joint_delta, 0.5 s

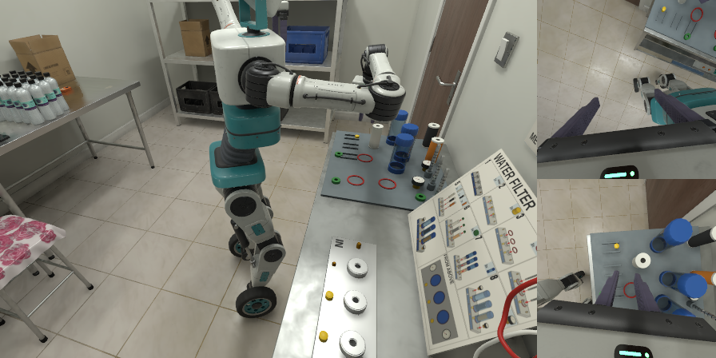R joints 84 26 -79 98 -100 84 22, 498 -37 156, 17 20 -96, 75 -67 -1, 36. L joints 22 126 21 128 -35 99 -138, 223 298 377, 0 0 -100, 0 -100 0, 128. Torso joints 385. Base. Camera -80 -976 633, 15 79 -59, 98 -20 -3

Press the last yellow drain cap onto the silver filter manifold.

R482331481306484444372500 L499501501499501500500500 B500500500
